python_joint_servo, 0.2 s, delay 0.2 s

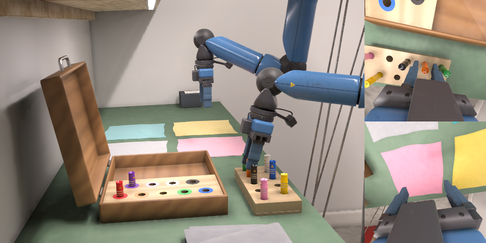R joints 21 0 115 0 -115 -22, 398 -340 161, 0 0 -100, 1 -100 0, 94. L joints -26 -21 117 -7 -82 26, 338 119 71, 26 0 -97, 0 -100 0, 36. Torso joints 800. Base. Camera 583 1243 449, -6 -97 -22, -100 7 -4
right.servo_j([0.373, 0.003, 2.010, -0.001, -2.010, -0.380])
right.gripper.move(0.094)
left.servo_j([-0.450, -0.372, 2.040, -0.116, -1.433, 0.454])
left.gripper.move(0.036)
torso.move(0.800)
base.move(0.000, 0.000, 0.000)

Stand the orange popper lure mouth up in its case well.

left.servo_j([-0.450, -0.371, 2.031, -0.115, -1.425, 0.455])
left.gripper.move(0.032)
